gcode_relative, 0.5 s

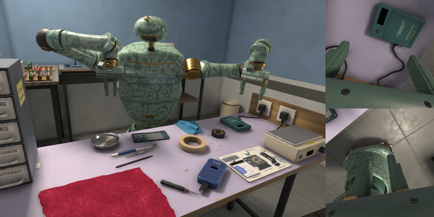R 409 -182 170, 1 -1 -100, 1 -100 1, 24. L 407 475 181, 1 -1 -100, -88 -48 0, 90. Base. Camera 1277 -30 419, -94 9 -34, 8 100 5

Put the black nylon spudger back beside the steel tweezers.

M2
